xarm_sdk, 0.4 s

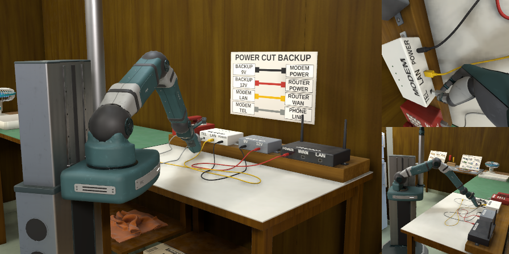R 125 780 63, -5 100 2, 17 2 -99, 0, tips 15 37 125, 17 58 126, 7 45 63. Base. Camera 543 -1065 453, -23 96 -17, 97 24 -1
arm.set_servo_cartesian([125.1, 780.2, 62.7, -89.1, -9.7, 2.8])
arm.set_gripper_position(0)
arm.move_thumb(15.2, 36.6, 124.8)
arm.move_index(16.5, 57.7, 126.1)
arm.move_middle(6.6, 45.1, 62.6)
base.move(0.0, 0.0, 0.0)

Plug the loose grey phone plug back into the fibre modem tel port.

arm.set_servo_cartesian([125.4, 782.6, 60.4, -87.3, -7.0, 1.0])
arm.move_thumb(16.2, 46.4, 122.0)
arm.move_index(17.8, 47.6, 122.9)
arm.move_middle(6.5, 45.2, 63.0)
